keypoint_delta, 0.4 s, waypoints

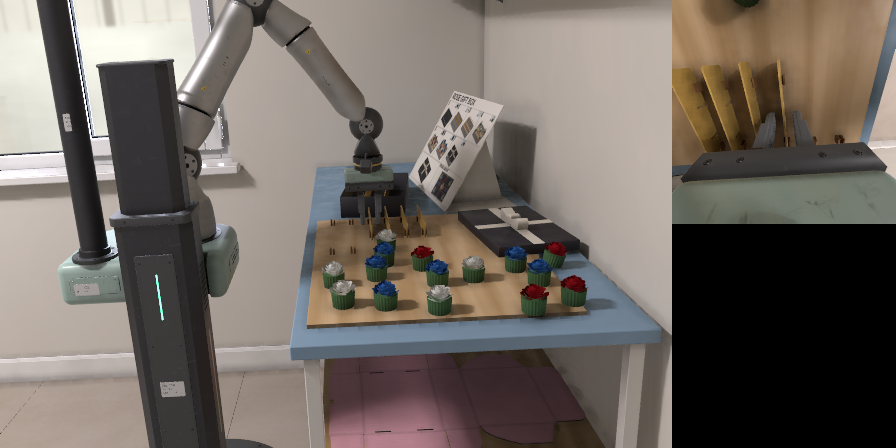R 57 439 1480, 0 100 0, -100 0 1, 24. Camera 475, -2 29 96, 100 6 0

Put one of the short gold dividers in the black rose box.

R499500500477500500525500500
